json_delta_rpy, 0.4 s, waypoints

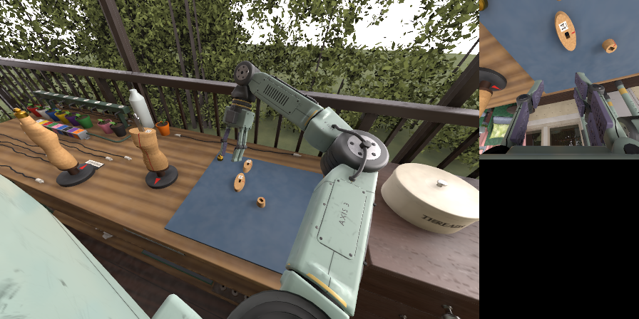R 583 303 153, -51 -3 -86, -8 -99 9, 50. Base. Camera 228 44 506, 64 40 -66, 53 -85 0

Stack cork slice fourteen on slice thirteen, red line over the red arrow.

{"arm": {"position": {"x": 16.2, "y": -27.5, "z": -79.0}, "rotation": {"roll": -0.3, "pitch": -0.3, "yaw": 14.3}, "grip": 0.40}, "base": {"forward": 0.1, "left": 0.0, "turn_left": 0.0}}
